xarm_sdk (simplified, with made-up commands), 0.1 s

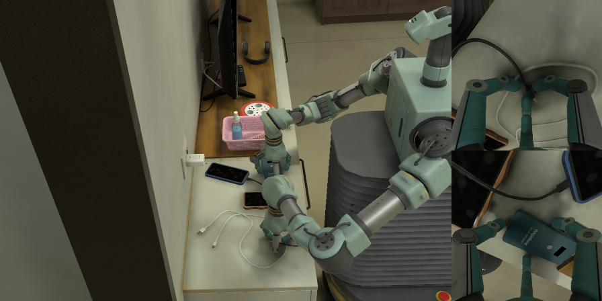R 448 -184 21, -1 0 -100, 11 -99 0, 89, tips 0 -49 147, 47 27 146, -48 28 147. L 451 125 2, 0 0 -100, 18 98 0, 22, tips 0 19 133, 17 -10 132, -16 -10 133. Base. Camera 507 1217 1280, 6 -77 -63, -100 -2 -7
right.set_servo_cartesian([447.6, -183.8, 21.1, -179.8, 0.3, 6.3])
right.set_gripper_position(535)
right.move_thumb(0.0, -48.9, 146.8)
right.move_index(46.9, 27.1, 146.2)
right.move_middle(-47.6, 27.6, 147.1)
left.set_servo_cartesian([451.0, 125.3, 2.1, 180.0, 0.0, 169.9])
left.set_gripper_position(133)
left.move_thumb(0.0, 19.2, 132.7)
left.move_index(16.9, -9.7, 132.5)
left.move_middle(-16.1, -9.7, 132.5)
base.move(0.0, 0.0, 0.0)

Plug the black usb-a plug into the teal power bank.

right.set_servo_cartesian([448.4, -187.1, 14.7, -179.9, 0.2, 6.3])
right.set_gripper_position(534)
right.move_thumb(0.0, -48.7, 146.8)
right.move_index(47.0, 27.0, 146.1)
right.move_middle(-47.4, 27.3, 147.1)
left.set_servo_cartesian([451.5, 125.1, 1.2, 180.0, 0.0, 169.9])
left.set_gripper_position(137)
left.move_thumb(0.0, 19.6, 133.1)
left.move_index(17.1, -9.8, 132.6)
left.move_middle(-15.9, -9.7, 132.6)
base.move(-0.1, 0.0, 0.0)
